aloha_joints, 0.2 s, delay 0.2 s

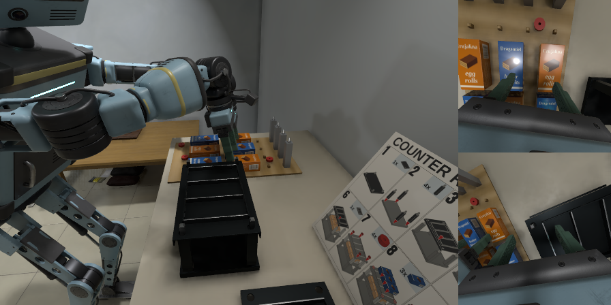R joints 115 6 -79 58 75 -92 51, 647 -37 992, 20 1 -98, 0 -100 -1, 81. L joints 108 24 -81 72 73 -85 47, 647 157 917, 20 0 -98, 0 -100 0, 77. Torso joints 417. Base. Camera 694 -630 1307, -8 87 -48, 100 8 -2
[1.877, 0.418, -1.420, 1.250, 1.270, -1.483, 0.821, 0.70, 2.004, 0.106, -1.378, 1.020, 1.305, -1.598, 0.892, 0.73, 0.417, 0.000, 0.000, 0.000]

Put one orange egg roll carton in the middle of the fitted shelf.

[1.878, 0.421, -1.420, 1.258, 1.269, -1.485, 0.826, 0.70, 2.004, 0.111, -1.377, 1.030, 1.306, -1.600, 0.896, 0.73, 0.417, 0.025, 0.030, 0.116]
